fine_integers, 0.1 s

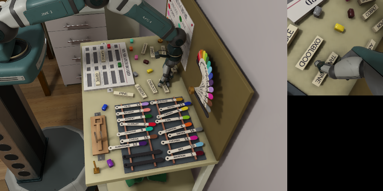R 668 -2 813, 3 -60 -80, -5 80 -60, 0, tips 63 42 114, 20 45 120, 5 40 64. Base. Camera 444 -781 1633, 9 66 -75, 99 -12 2
66788,-226,81319,-808,29679,-9933,0,6270,4185,11423,2018,4516,11981,509,4028,6382,0,0,0

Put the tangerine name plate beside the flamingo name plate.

66813,-214,81090,-786,29668,-9938,0,6269,4163,11428,2018,4498,11972,510,4034,6379,6,0,1
